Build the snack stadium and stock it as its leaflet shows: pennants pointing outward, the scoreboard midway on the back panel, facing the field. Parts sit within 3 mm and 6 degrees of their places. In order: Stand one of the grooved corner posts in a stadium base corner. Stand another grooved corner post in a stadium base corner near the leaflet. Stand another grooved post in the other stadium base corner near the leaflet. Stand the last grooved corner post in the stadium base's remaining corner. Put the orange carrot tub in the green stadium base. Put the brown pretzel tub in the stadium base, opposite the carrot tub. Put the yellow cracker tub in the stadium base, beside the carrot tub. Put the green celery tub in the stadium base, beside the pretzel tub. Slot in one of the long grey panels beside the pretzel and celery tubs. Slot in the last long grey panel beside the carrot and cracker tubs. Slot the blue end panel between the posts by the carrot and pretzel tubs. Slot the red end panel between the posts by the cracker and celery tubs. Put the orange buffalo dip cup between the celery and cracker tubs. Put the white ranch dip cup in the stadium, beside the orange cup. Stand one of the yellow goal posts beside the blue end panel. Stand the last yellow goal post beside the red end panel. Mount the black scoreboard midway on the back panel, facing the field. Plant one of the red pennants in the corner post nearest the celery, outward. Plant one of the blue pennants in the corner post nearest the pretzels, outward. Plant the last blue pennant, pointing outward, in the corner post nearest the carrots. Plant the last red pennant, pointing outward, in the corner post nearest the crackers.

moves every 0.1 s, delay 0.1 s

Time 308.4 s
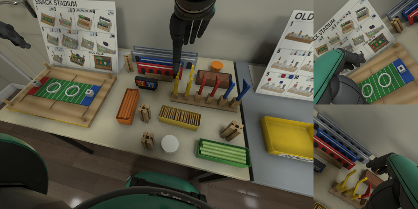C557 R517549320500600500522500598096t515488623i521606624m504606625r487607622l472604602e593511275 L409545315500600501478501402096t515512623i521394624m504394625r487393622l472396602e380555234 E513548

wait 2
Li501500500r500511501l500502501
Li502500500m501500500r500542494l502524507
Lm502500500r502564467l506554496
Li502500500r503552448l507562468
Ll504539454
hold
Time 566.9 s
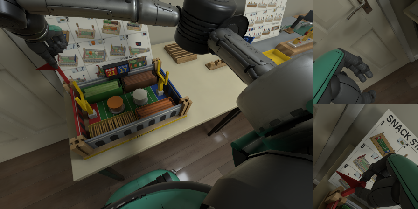C556 R431570331499600505452495588000t522540625i521560626m507543574r490540566l478539560e528530319 L372541258503600500544499410022t515472624i524435626m506435626r490460566l479461559e395526160 E474548

R500504500
hold
hold
R500501500t498499500i499494498
Rt499500500i500498499
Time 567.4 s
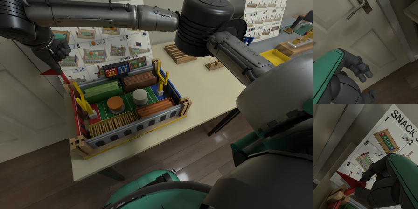C556 R431573331499600505452495588000t522540625i521560626m507543574r490540566l478539560e528530319 L372541258503600500544499410022t515472624i524435626m506435626r490460566l479461559e395526160 E474548

Rt501500500i500501500
Rt501501499i501503500
R500499500t501500499
R500496500t500498500i500503500
R500487500t499493500i500505500
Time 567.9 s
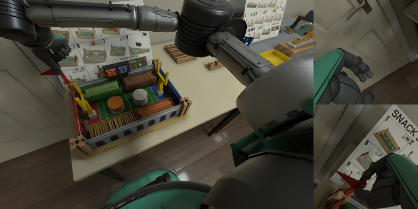C556 R431572331499600505452495588000t522538624i522563625m507543574r490540566l478539560e528530319 L372541258503600500544499410022t515472624i524435626m506435626r490460566l479461559e395526160 E474548

R501478500t496488500i497508500
R500473500t495490500i497505500
R500476499t495494500i495501500
R500484499
Rt498499500i497498500
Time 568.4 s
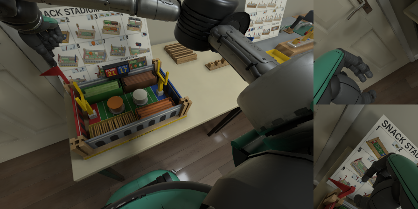C556 R431562331499600505452495588014t516527625i517568625m507543574r490540566l478539560e527526318 L372541258503600500544499410022t515472624i524435626m506435626r490460566l479461559e395526160 E474548

hold
hold
B500498500
B501491500
B502480500
B503469500
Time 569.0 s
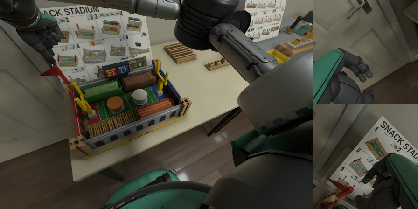C556 R431562331500600506452495588014t516526625i515567626m507543574r490540566l478539560e530526320 L372542258503600500544499410022t515472624i524435626m506435626r490460566l479461559e397526161 E474548

B503458500
B504449500
B505442500
B506437499
B506432499
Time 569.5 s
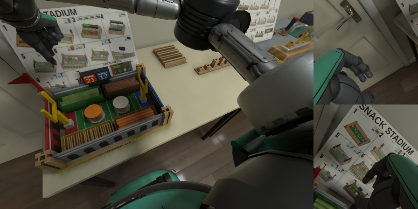C556 R431562331499600505452495588014t516526625i515567626m507543574r490540566l478539560e528526319 L372541258503600500544499410022t515472624i524435626m506435626r490460566l479461559e395526160 E474548

B506429500
B506428500
B506430500
B506433500
B505438500
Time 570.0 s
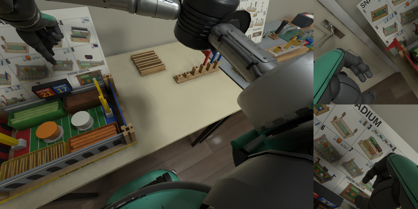C556 R431562331499600505452495588014t516526625i515567626m507543574r490540566l478539560e530526320 L372541258502600500544499410022t515472624i524435626m506435626r490460566l479461559e397526161 E474548

B505445499
B504453499
B503462500
B502473500
B502484500
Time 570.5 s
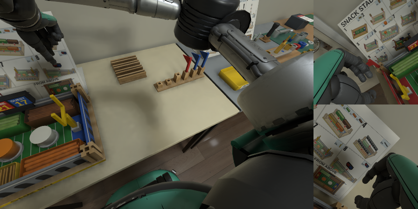C556 R431562331499600505452495588014t516526625i515567626m507543574r490540566l478539560e527526318 L372541258502600500544499410022t515472624i524435626m506435626r490460566l479461559e394526159 E474548

hold
R497500499
hold
hold
hold
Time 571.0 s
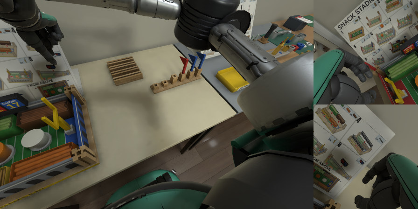C556 R431562331499600505452495588014t516526625i515567626m507543574r490540566l478539560e528526319 L372542258503600500544499410022t515472624i524435626m506435626r490460566l479461559e395526160 E474548

hold
hold
hold
R512500504500496500500
R527501509500491500500
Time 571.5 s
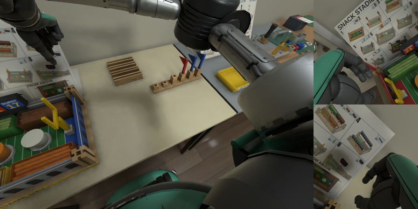C556 R432562331499600505452495588014t516526625i515567626m507543574r490540566l478539560e529526319 L372542258503600500544499410022t515472624i524435626m506435626r490460566l479461559e395526160 E474548

R542503515500487500500
R551503518499484499500
R555503520499482499500e567507506
R555503519499481499500e568505500
R555503519500481499500e565506494
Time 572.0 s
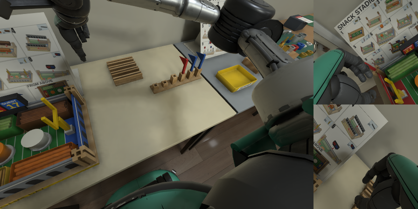C556 R454563339499600505431496572014t516526625i515567626m507543574r490540566l478539560e559530323 L372541258503600500544499410022t515472624i524435626m506435626r490460566l479461559e395526159 E474548

R555504519499482499500e560507489
R556503520499482500500e557506484
R556503520499482500500e552504481
R556503520499482499500e546503479
R555504519499482499500e539502479
